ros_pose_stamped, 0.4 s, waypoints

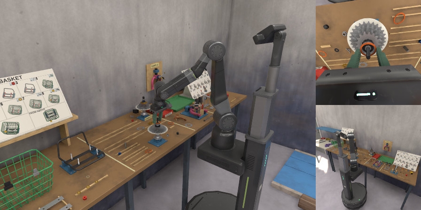R 403 241 158, 15 0 -99, 2 100 1, 41. Base. Camera -481 1251 812, 61 -70 -38, -76 -65 -1
pose: {position: {x: 0.4029, y: 0.2411, z: 0.1578}, orientation: {x: 0.012, y: 0.997, z: 0.003, w: 0.073}}
gripper: {position: 0.0409}
base: {forward: 0.0000, left: 0.0000, turn_left: 0.000}

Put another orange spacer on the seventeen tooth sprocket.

pose: {position: {x: 0.4020, y: 0.2409, z: 0.1506}, orientation: {x: 0.012, y: 0.997, z: 0.004, w: 0.074}}
gripper: {position: 0.0309}
base: {forward: 0.0000, left: 0.0005, turn_left: 0.000}
